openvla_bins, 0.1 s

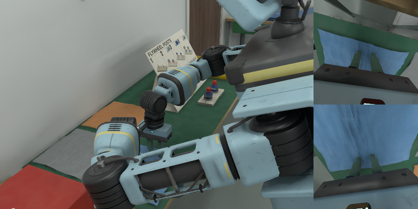R -3 177 1203, 4 88 47, -90 -17 40, 28. L -89 255 1059, 3 89 46, -89 -18 41, 27. Base. Camera 721, -4 -89 -46

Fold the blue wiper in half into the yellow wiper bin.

128 128 128 128 128 128 64 128 128 128 128 129 127 62 128 128 128
